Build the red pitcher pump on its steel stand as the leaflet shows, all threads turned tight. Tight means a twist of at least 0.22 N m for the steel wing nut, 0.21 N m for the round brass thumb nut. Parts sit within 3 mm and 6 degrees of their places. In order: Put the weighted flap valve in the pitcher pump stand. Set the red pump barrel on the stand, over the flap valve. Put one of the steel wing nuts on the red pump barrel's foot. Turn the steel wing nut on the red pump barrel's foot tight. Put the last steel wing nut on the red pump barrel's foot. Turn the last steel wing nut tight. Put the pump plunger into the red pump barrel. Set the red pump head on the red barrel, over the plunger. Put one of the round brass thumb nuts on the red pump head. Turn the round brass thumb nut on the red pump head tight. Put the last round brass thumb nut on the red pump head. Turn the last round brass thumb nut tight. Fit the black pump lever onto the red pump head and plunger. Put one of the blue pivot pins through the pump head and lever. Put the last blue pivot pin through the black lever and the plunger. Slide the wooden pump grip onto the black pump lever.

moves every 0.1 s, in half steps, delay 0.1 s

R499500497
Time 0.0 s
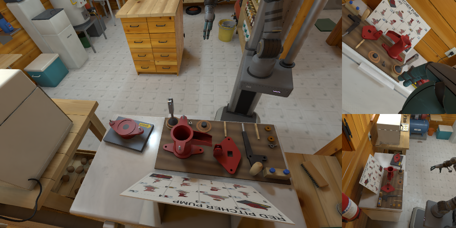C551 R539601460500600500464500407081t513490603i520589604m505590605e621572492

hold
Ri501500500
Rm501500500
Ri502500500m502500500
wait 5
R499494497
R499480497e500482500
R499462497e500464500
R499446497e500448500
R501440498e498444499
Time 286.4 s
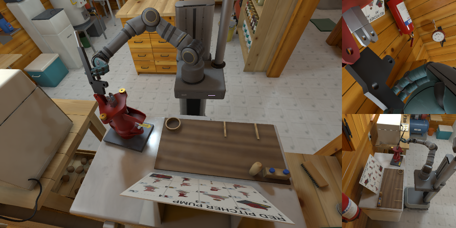C551 R416589375471467410596487474018t512523604i520554605m505554605e467582466

R500496496510500497500
R499494491514500497500
R498494489515500495500
R498494489517500494500
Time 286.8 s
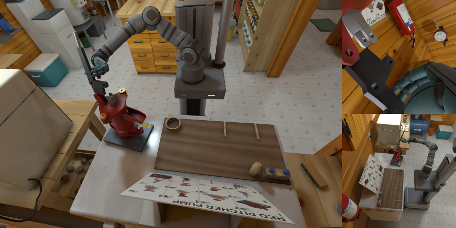C551 R416590375471473408595487473018t512523604i520554605m505554605e468581465

R499496487515500493500
R499498487517500494500
R497500486517500494500
R497502486519500494500
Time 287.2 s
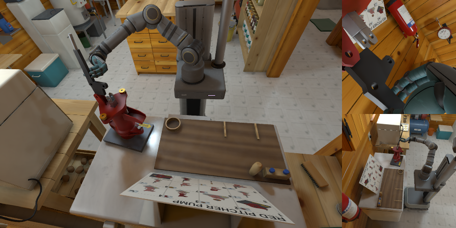C551 R416590373470483406595486472018t512523604i520554605m505554605e469578464

R497504486517500496500
R499510487515500495500
R500516489512500496500
R499520491510500497500
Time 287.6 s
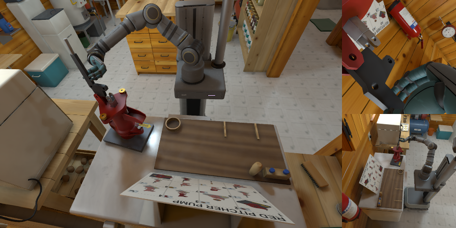C551 R415591371469493405595486471018t512523604i520554605m505554605e470577461

R501520492510500497500
R500514494
hold
R501502498
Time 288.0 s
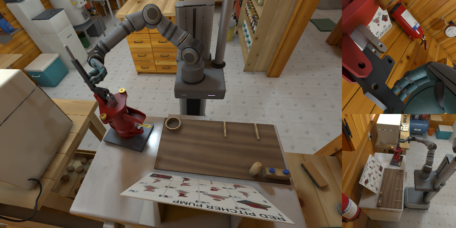C551 R415595370469498405594486470018t512523604i520554605m505554605e470577460

Rt504526489
hold
hold
R505500498
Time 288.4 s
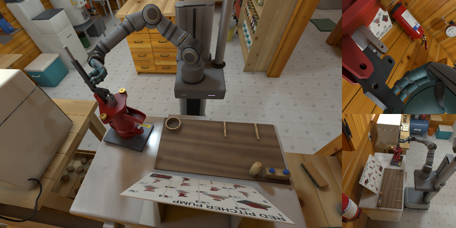C551 R415595370469498405594486470018t513523604i520554605m505554605e469577460

R508502497
R508506497
R506510496
R503516497e495508507
